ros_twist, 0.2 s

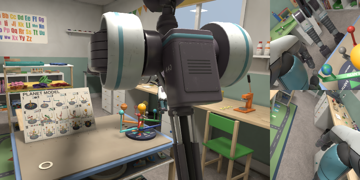R 884 -410 352, 1 0 -100, 100 0 1, 119, tips 21 -14 152, 30 130 154, 6 130 155. L 505 -188 163, -1 1 -100, 98 -18 -1, 11, tips 23 -36 133, 26 -79 135, 9 -55 84. Camera -546 316 536, 94 -29 -20, -29 -96 3

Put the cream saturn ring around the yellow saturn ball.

right_twist: {linear: {x: 0.000, y: 0.000, z: 0.000}, angular: {x: 0.00, y: 0.00, z: 0.00}}
right_gripper: {position: 0.119}
right_thumb: {thumb_x: 0.000, thumb_y: 0.000, thumb_z: 0.000}
right_index: {index_x: 0.000, index_y: 0.000, index_z: 0.000}
right_middle: {middle_x: 0.000, middle_y: 0.000, middle_z: 0.000}
left_twist: {linear: {x: -0.003, y: 0.001, z: 0.034}, angular: {x: 0.00, y: 0.00, z: 0.00}}
left_gripper: {position: 0.011}
left_thumb: {thumb_x: 0.005, thumb_y: -0.006, thumb_z: 0.000}
left_index: {index_x: 0.000, index_y: 0.000, index_z: 0.000}
left_middle: {middle_x: 0.000, middle_y: 0.005, middle_z: 0.020}
